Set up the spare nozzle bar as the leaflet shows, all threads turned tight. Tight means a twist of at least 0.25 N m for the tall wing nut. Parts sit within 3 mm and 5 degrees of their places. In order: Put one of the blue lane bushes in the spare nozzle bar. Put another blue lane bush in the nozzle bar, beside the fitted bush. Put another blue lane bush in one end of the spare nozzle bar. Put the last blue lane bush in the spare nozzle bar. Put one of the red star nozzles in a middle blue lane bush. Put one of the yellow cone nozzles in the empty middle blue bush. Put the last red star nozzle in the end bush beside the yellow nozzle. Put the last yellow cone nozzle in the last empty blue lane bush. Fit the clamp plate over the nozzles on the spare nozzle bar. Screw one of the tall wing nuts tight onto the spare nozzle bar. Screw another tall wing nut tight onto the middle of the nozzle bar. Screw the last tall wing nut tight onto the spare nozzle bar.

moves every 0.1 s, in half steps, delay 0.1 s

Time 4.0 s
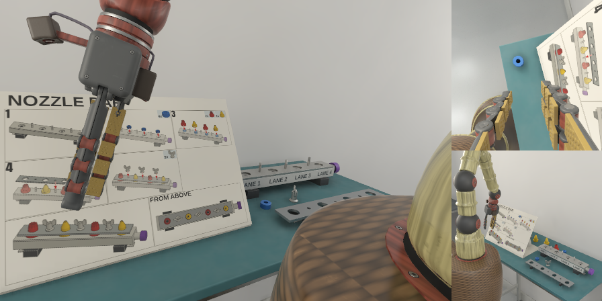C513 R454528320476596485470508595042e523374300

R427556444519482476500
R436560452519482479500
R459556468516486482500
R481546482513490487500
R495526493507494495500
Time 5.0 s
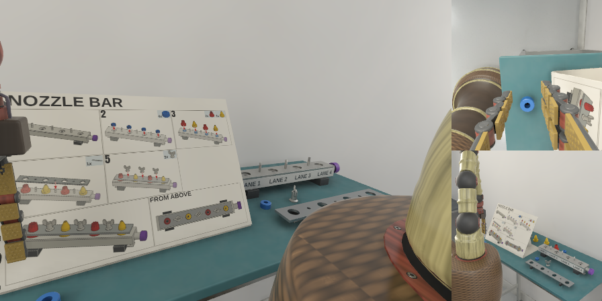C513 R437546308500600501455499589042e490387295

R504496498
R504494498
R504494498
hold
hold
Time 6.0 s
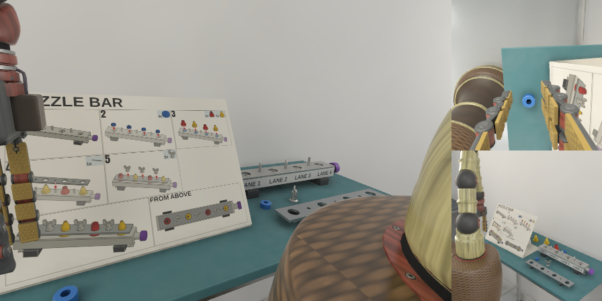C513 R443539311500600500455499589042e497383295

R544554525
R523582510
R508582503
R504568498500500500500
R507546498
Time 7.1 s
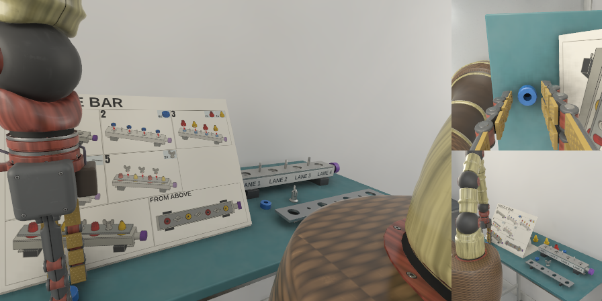C513 R450560315500600500455500589042e487394303

hold
hold
hold
hold
hold
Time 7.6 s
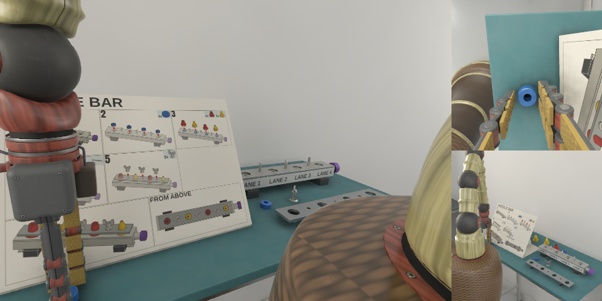C513 R450560315500600500455500589027e487394303

hold
hold
hold
R503492500
R506470499
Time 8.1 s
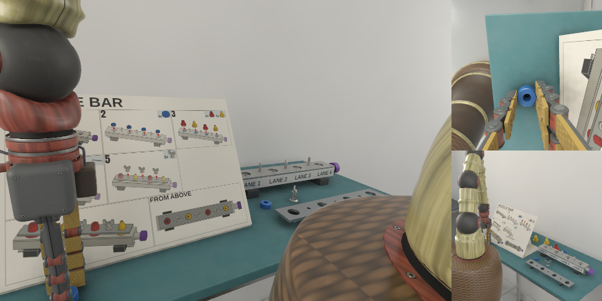C513 R450560315500600500455500589025e487394303

R513446506
R541434522
R570436540
R587446551500498500500
R593456556
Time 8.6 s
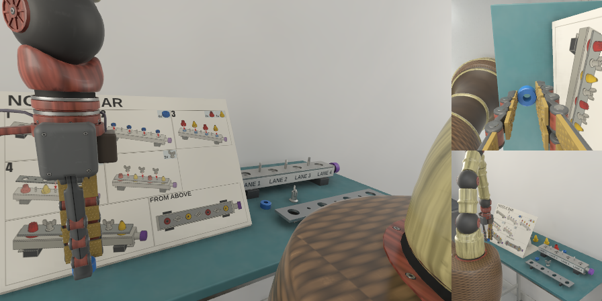C513 R460547321499600500455500589025e504382304

R595464557
R595468557
R596470559502498497500
R597470561
R594470565
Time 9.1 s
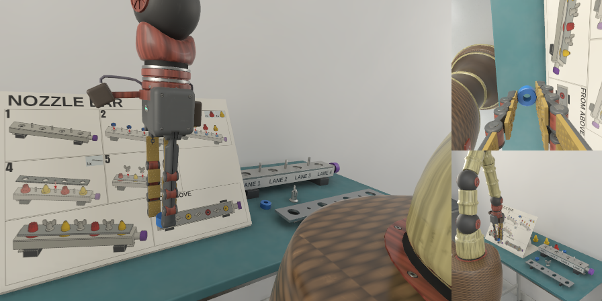C513 R482539335499600499454500589025e519376307

R595472567
R592474571
R590474574
R584476577
R581478582
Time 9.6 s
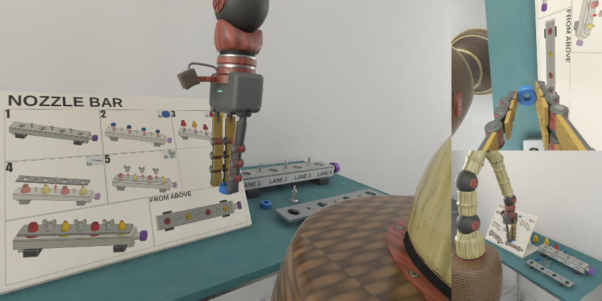C513 R505533352499600499454500589025e534372310

R576480588
R571482594
R564486599
R556492603
R549496605
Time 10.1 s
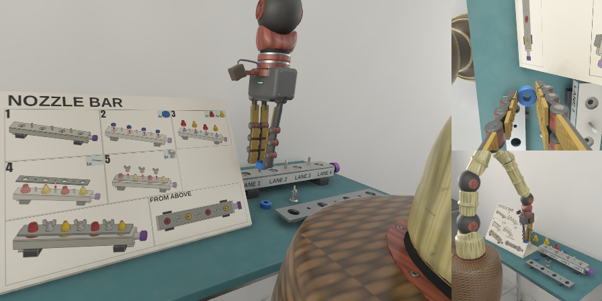C513 R525528378499600499454500589025e543374321

R544500609502502497500
R540502611
R535506610
R531514609
R526524602
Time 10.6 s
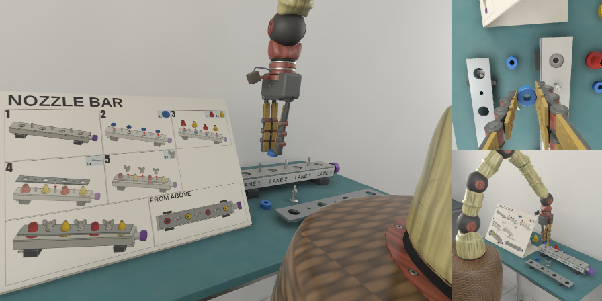C513 R536529406500600499454500589025e546383339

R517534575
R511536544503502500500
R505524517
hold
R498498499
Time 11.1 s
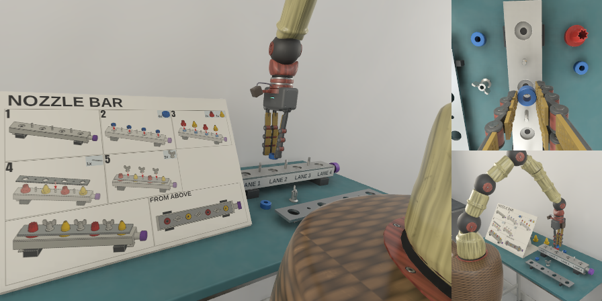C513 R539536421500600500455500589025e547390349

hold
hold
hold
hold
hold
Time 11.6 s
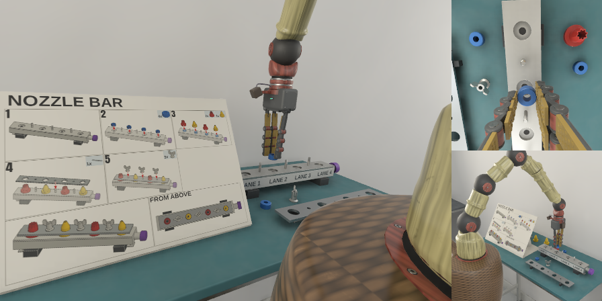C513 R539537421500600500455500589025e546390349

hold
R504508495
R505520494
R505530494
R502532497
R501526498
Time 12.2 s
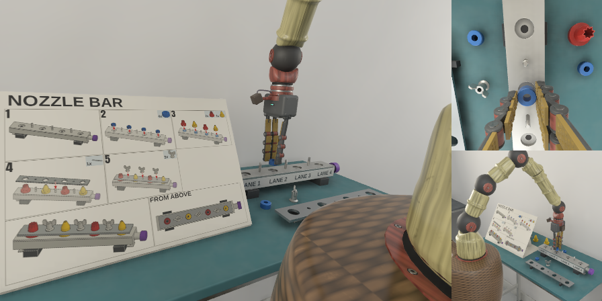C513 R540541420500600500455500589025e547392351

R500516497
R500508497
R501508496
R500508497
R500508497
